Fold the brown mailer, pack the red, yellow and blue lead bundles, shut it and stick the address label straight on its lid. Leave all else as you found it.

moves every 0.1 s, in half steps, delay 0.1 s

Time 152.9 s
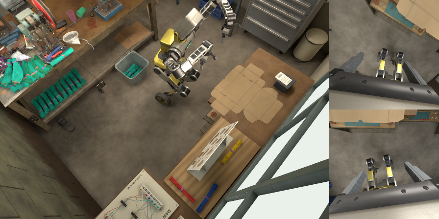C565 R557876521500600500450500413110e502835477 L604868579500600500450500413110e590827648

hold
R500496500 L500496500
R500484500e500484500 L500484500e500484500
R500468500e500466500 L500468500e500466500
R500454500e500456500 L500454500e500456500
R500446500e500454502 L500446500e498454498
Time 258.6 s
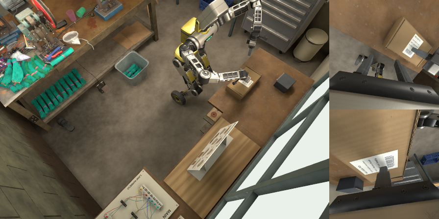C565 R640903502537585538428500570000e550848471 L652877545500597474459477412060e661825631

R486524514 L500500500502500500500
R495520505
R494502499500498502510
R479468491493496503509 L500502498
R461428474484492502523
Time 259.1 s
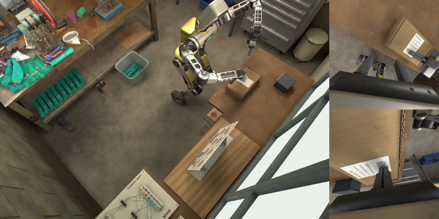C565 R636905505537585538428501569010e547848469 L652877545500597475459477412060e661824630

R434416456471486502500
R410432440461482502530e423438490
R401442433455480501500e412440495
R399444432455480503517
R399442432455480503500
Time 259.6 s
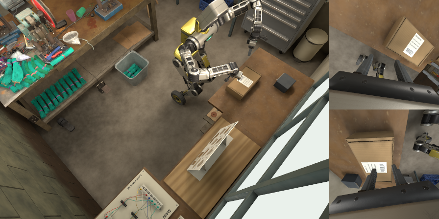C565 R616886491533593514419520555056e530833467 L652877545500597475459477412060e661824630

R406446436459480504500
R439466459473488504500
R478488485490496502500
hold
hold
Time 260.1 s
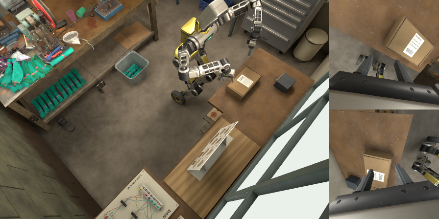C565 R600877480531595494414530540060e513829468 L652877545500597475459477412060e661824630

hold
hold
hold
hold
hold
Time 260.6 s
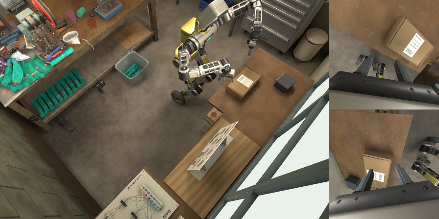C565 R600877480531595495414530540060e513829468 L652877545500597475459477412060e661824630

hold
hold
hold
hold
hold
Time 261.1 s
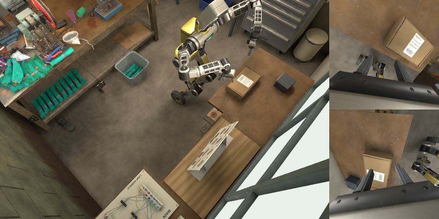C565 R600877480531595495414530540060e513829468 L652877545500597475459477412060e661824630

done
